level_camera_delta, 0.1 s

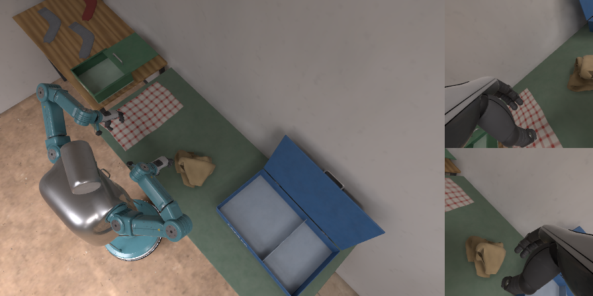R -235 1395 501, 0 100 0, 68 0 73, 50, tips 15 15 124, 21 79 126, 4 80 125. L -495 1394 743, 0 100 0, -68 0 -73, 50, tips 15 -14 124, 21 -79 125, 4 -80 125. Base. Camera 1827, 4 91 41, 100 -4 0

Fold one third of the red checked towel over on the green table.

R500500500500501500501t500500500i500500500m500501500 L500500500t500501500i500500500m500499500 B500512498
